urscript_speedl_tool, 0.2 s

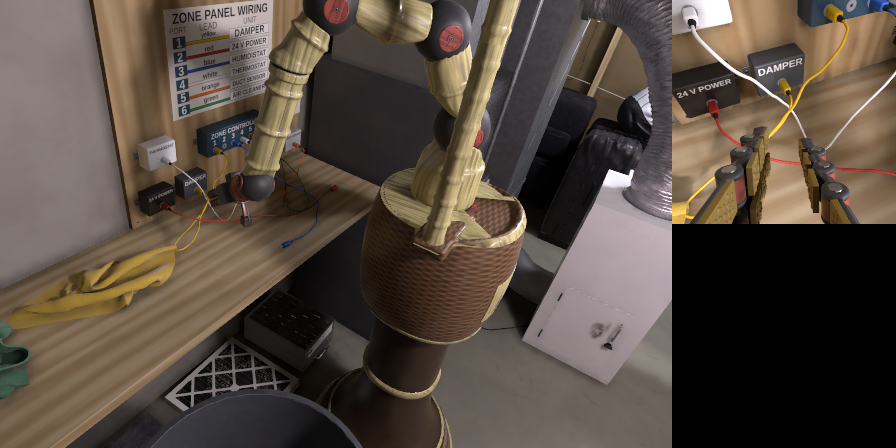R -243 718 1092, -44 61 66, 83 0 56, 28. Base. Camera 1738, 7 58 82, 99 -12 0

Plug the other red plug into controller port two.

speedl(in_tool([0.026, 0.232, 0.045, -0.44, -0.03, 0.35]), a=5)
rq_move(201)
set_base([0.000, 0.000, 0.00])
